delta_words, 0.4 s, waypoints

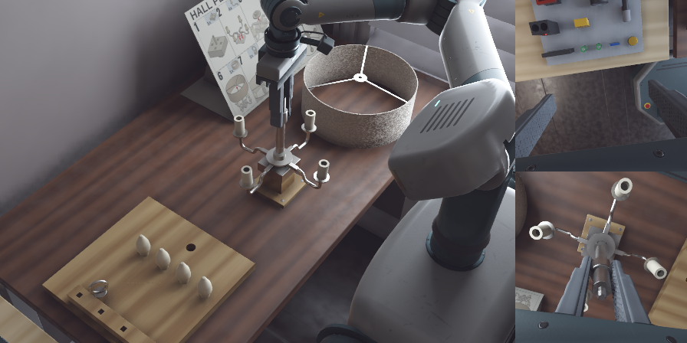R 51 913 1056, 1 100 -1, -47 0 -88, 27. L -322 769 315, 0 100 0, 61 0 79, 128. Base. Camera 1127, 0 71 70, 100 0 0

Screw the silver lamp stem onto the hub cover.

R right 1 down 4 cw 20 close 26 L right 0 B500500500
